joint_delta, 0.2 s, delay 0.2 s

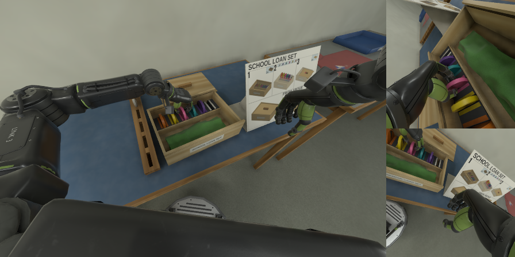R joints 98 68 -69 133 92 -94 53, 344 -231 226, -21 -6 -98, 95 20 -22, 34, tips 15 23 124, 21 71 125, 4 71 125, -13 72 122, -28 74 109. L joints 81 44 -87 105 69 -53 3, 517 104 75, 17 13 -98, -52 85 2, 20, tips 15 -29 124, 24 -64 125, 6 -65 125, -10 -41 61, -22 -41 55. Torso joints 359. Base. Camera 95 7 518, 59 6 -81, 11 -99 0

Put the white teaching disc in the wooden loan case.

R500500500500500500500501t500500500i500500500m500500500r500500500l500500500 L503501502502503497499500t500500500i500500500m500500500r500500504l501502503 B500500500
